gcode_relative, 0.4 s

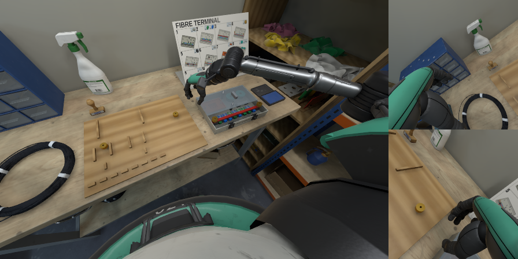R 491 -156 992, 5 5 -100, 86 50 7, 36, tips 15 21 125, 24 73 125, 6 73 126, -10 40 66, -21 39 59. L 361 378 1301, 0 -1 -100, -99 -16 0, 96, tips 15 12 123, 21 -106 124, 4 -106 125, -13 -107 122, -28 -104 102. Base. Head -18 52. Camera 95 -23 1363, 54 -19 -82, -30 -95 2

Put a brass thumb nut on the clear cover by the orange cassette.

T1 G91 G1 X-1.6 Y52.6 Z-5.0 A-1.5 B2.1 C-16.5 S36.1
